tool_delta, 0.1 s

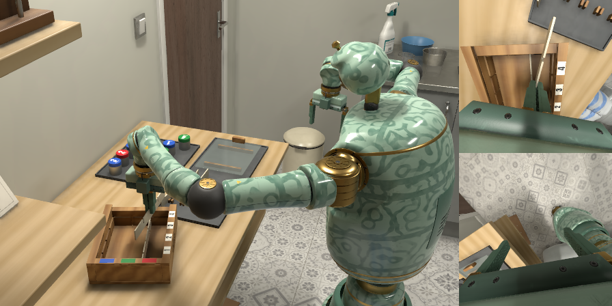R 355 830 1721, 0 100 0, 81 0 -59, 110. L -217 859 1234, 1 100 0, 97 -1 -24, 2. Base. Camera 1820, 0 48 88, 100 -1 0

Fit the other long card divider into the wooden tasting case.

R500500500 L452467500501499497498 B500500500
